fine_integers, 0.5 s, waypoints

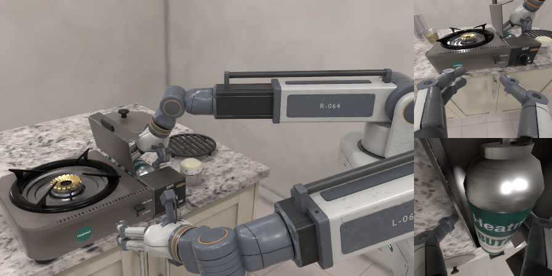R 699 -193 954, 45 -13 -88, 69 68 25, 91, tips 0 -53 145, 12 54 147, -12 57 146. L 602 126 1009, 62 -70 -36, -77 -62 -13, 59, tips 0 39 146, 12 -38 146, -12 -38 147. Camera 440 711 1457, 7 -91 -40, -100 -8 2
69886,-19252,95436,10869,24197,950,9129,0,-5250,14526,1152,5440,14687,-1151,5737,14628,60160,12634,100919,20361,-10880,14895,5940,0,3861,14564,1151,-3794,14633,-1151,-3783,14676

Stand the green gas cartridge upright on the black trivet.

69953,-19215,95849,10825,24368,495,4386,0,-2134,14128,1152,3093,14598,-1151,3220,14637,60175,12639,100920,20362,-10879,14894,5976,0,3817,14558,1152,-3833,14637,-1152,-3821,14680
